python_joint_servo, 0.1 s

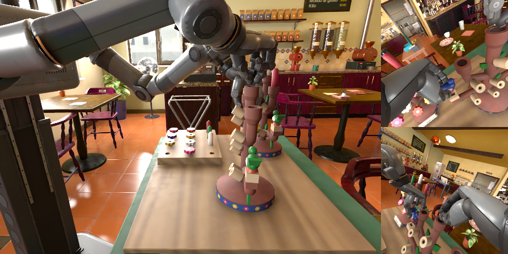R joints 71 18 -32 56 87 -51 -19, 744 96 324, 3 55 -83, 59 66 46, 0, tips 17 41 123, 24 52 125, 6 50 124, -13 41 61. L joints 38 26 -13 88 23 -79 40, 714 228 214, 8 -24 -97, -97 -24 -2, 16, tips 17 -29 123, 25 -63 125, 6 -61 124, -14 -43 57. Torso joints 712. Base. Camera 824 -409 369, -41 86 -31, 91 42 -2
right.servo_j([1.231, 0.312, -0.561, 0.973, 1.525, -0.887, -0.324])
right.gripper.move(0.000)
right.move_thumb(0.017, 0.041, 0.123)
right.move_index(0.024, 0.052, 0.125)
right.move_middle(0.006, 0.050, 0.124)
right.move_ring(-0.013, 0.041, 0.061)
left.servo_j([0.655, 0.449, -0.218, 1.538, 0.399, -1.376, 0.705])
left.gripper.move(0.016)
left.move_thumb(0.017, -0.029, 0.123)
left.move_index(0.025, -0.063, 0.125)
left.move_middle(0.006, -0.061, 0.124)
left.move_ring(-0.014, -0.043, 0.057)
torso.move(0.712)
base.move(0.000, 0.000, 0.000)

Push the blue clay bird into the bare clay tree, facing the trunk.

right.servo_j([1.230, 0.313, -0.561, 0.976, 1.524, -0.887, -0.323])
right.move_thumb(0.017, 0.044, 0.122)
right.move_index(0.024, 0.050, 0.124)
right.move_ring(-0.013, 0.041, 0.060)
left.servo_j([0.604, 0.444, -0.210, 1.574, 0.382, -1.324, 0.709])
left.gripper.move(0.001)
left.move_thumb(0.022, -0.060, 0.110)
left.move_index(0.023, -0.043, 0.118)
left.move_middle(0.006, -0.046, 0.117)
left.move_ring(-0.013, -0.043, 0.057)
